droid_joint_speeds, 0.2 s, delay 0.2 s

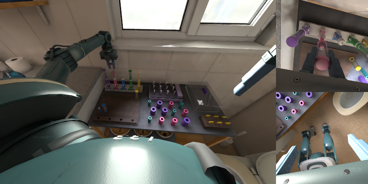R joints 133 39 -95 113 -51 98 -105, 328 -129 468, 0 0 -100, 0 -100 0, 110. L joints 78 58 -72 51 80 -92 19, 521 544 218, 0 0 -100, 46 -89 0, 25. Torso joints 444. Base. Head 32 47. Camera 97 42 604, 58 36 -73, 53 -85 0

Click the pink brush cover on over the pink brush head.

[0.00, 0.00, 0.00, 0.00, 0.00, 0.00, 0.00, 0.00, -0.17, -0.05, 0.01, -0.07, 0.01, 0.17, -0.03, 0.81, 0.000, 0.000, 0.000, 0.00, 0.00, 0.00]
